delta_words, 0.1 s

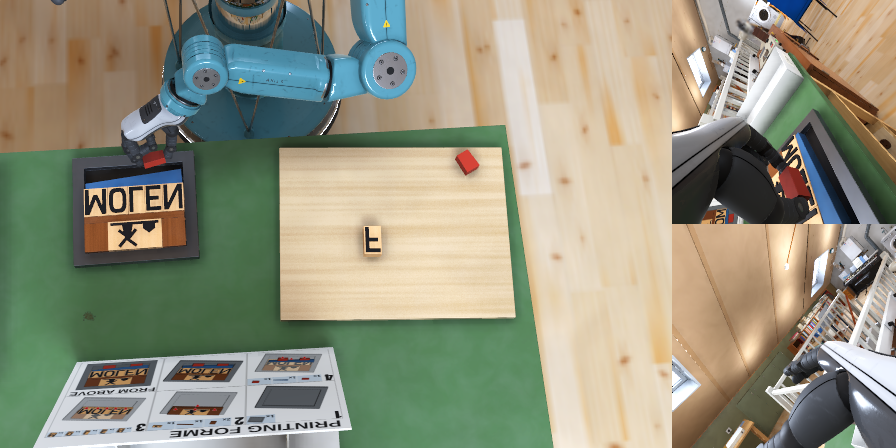R -329 962 545, 43 -1 -90, -90 -1 -43, 96, tips 15 -12 123, 21 106 124, 4 106 125. L -219 1404 537, 4 95 -31, 95 6 29, 19, tips 15 -23 124, 15 -69 125, 7 -45 63. Base. Camera 1492, 6 96 29, 100 -6 0

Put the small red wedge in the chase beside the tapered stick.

R right 0 tipaway 0t500500500 L left 25 down 19 away 4 tipaway 5 cw 7 tipright 2 close 15t501488498i502513497m500500500 B500500500
